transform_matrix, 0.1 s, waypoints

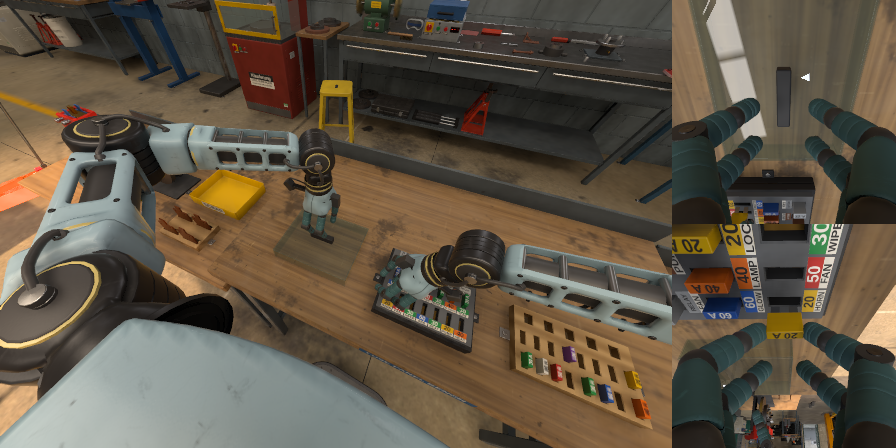R 360 27 89, -3 45 -89, -100 -6 0, 26, tips 18 -20 131, 19 22 131, -19 19 130, -19 -18 130. L 424 242 113, 0 0 -100, 100 6 0, 38, tips 19 27 131, 19 -27 131, -19 -27 131, -19 27 131. Base. Camera 120 36 587, 54 29 -79, 47 -88 0
right matrix: 0.057 -0.998 -0.030 0.360 -0.890 -0.065 0.452 0.027 -0.453 0.001 -0.892 0.089; gripper: 0.026; thumb: 0.018 -0.020 0.131; index: 0.019 0.022 0.131; middle: -0.019 0.019 0.130; ring: -0.019 -0.018 0.130
left matrix: -0.062 0.998 0.004 0.424 0.998 0.062 -0.003 0.242 -0.003 0.004 -1.000 0.113; gripper: 0.038; thumb: 0.019 0.027 0.131; index: 0.019 -0.027 0.131; middle: -0.019 -0.027 0.131; ring: -0.019 0.027 0.131
base: 0.000 0.000 0.000

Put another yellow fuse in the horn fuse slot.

right matrix: 0.051 -0.998 -0.032 0.360 -0.888 -0.060 0.455 0.027 -0.456 0.006 -0.890 0.077; gripper: 0.011; thumb: 0.018 -0.014 0.129; index: 0.019 0.012 0.128; middle: -0.019 0.013 0.128; ring: -0.019 -0.012 0.128
left matrix: -0.062 0.998 0.004 0.424 0.998 0.062 -0.001 0.242 -0.001 0.004 -1.000 0.112; thumb: 0.019 0.027 0.130
